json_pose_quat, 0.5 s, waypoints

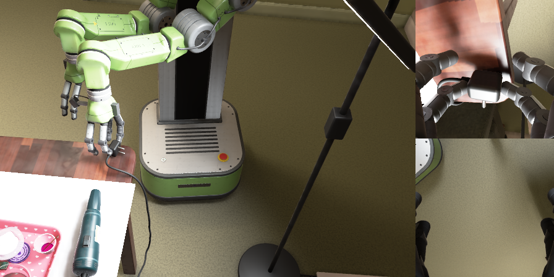R 256 -371 723, 19 4 -98, 81 -58 13, 126, tips 18 -74 147, 18 74 147, -18 74 147, -18 -74 147. L 466 -290 765, 31 5 -95, -87 41 -26, 56, tips 18 36 147, 18 -36 147, -18 -25 146, -18 25 146. Camera 1229 -159 1712, -63 12 -77, 10 99 7
{"right": {"position": [0.256, -0.371, 0.723], "rotation": [0.027, 0.883, 0.459, 0.092], "gripper": 0.126, "thumb": [0.018, -0.074, 0.147], "index": [0.018, 0.074, 0.147], "middle": [-0.018, 0.074, 0.147], "ring": [-0.018, -0.074, 0.147]}, "left": {"position": [0.466, -0.290, 0.765], "rotation": [0.142, -0.539, 0.827, -0.065], "gripper": 0.056, "thumb": [0.018, 0.036, 0.147], "index": [0.018, -0.036, 0.147], "middle": [-0.018, -0.025, 0.146], "ring": [-0.018, 0.025, 0.146]}}

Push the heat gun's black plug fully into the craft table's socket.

{"right": {"rotation": [0.028, 0.883, 0.459, 0.092]}, "left": {"position": [0.466, -0.282, 0.795], "middle": [-0.018, -0.007, 0.140], "ring": [-0.018, 0.007, 0.141]}}
